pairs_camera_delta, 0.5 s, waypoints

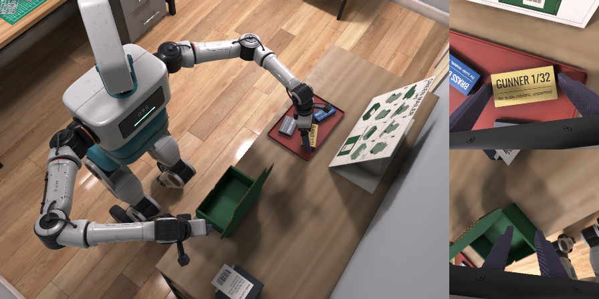R -73 259 1235, 30 19 94, -95 17 27, 40. L 347 -61 1558, 28 52 81, -22 85 -48, 123. Base. Camera 1348, 2 -48 -88

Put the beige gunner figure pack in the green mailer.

R: position x=+0 y=+0 z=+0 | L: position x=+0 y=+0 z=+0 grip=-7
